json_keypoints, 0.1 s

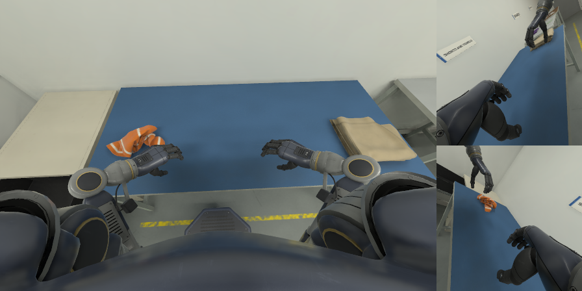R 310 -214 404, 22 26 -94, 61 72 34, 62, tips 15 8 125, 21 85 125, 4 85 125, -13 86 121, -28 88 109. L 310 154 405, 23 -26 -94, -60 72 -34, 62, tips 15 -8 124, 21 -85 125, 4 -85 125, -13 -86 121, -27 -88 109. Base. Head -3 60. Camera 97 -2 904, 50 -3 -87, -5 -100 0
{"right": {"points": [282.9, -245.4, 517.1, 284.9, -243.2, 390.4, 334.4, -184.5, 418.6], "thumb": [14.7, 8.4, 124.7], "index": [21.4, 85.0, 125.4], "middle": [4.1, 85.2, 125.4], "ring": [-12.8, 85.8, 121.4], "little": [-27.9, 87.5, 109.2]}, "left": {"points": [283.4, 185.1, 517.3, 285.7, 183.5, 390.5, 335.2, 124.3, 418.8], "thumb": [15.1, -7.9, 124.0], "index": [21.4, -85.3, 125.2], "middle": [3.9, -85.0, 125.0], "ring": [-12.9, -85.7, 121.3], "little": [-27.2, -88.0, 109.3]}, "base": [0.0, 0.0, 0.000], "head": [-0.050, 1.051]}

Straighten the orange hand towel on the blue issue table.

{"right": {"points": [282.9, -245.9, 517.0, 284.8, -243.7, 390.2, 334.5, -184.8, 418.6], "thumb": [14.8, 7.6, 124.7], "index": [21.4, 85.2, 125.4], "middle": [4.1, 84.7, 125.5], "ring": [-12.8, 86.0, 121.4], "little": [-27.8, 87.5, 109.2]}, "left": {"points": [283.4, 184.6, 517.4, 285.5, 183.3, 390.5, 335.3, 123.7, 418.9], "thumb": [15.2, -7.6, 123.9], "index": [21.4, -84.8, 125.2], "middle": [3.9, -85.6, 125.0], "ring": [-12.8, -85.2, 121.3], "little": [-27.9, -87.1, 109.3]}, "base": [-0.8, 56.6, 0.000]}
